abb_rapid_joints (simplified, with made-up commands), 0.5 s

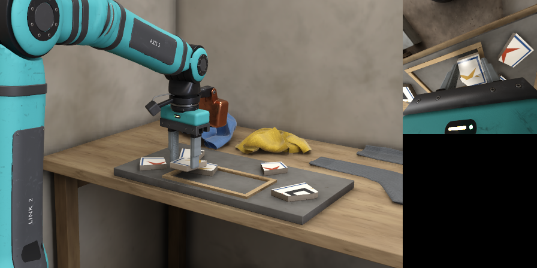R joints -14 0 110 0 69 14, 621 137 63, 1 0 -100, 0 100 0, 52. Camera -461 -848 532, 73 63 -27, 66 -75 2
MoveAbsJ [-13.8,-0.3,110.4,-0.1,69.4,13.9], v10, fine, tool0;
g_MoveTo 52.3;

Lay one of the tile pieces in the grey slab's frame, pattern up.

MoveAbsJ [-13.9,0.2,111.9,-0.2,67.4,13.4], v40, fine, tool0;
g_MoveTo 42.4;
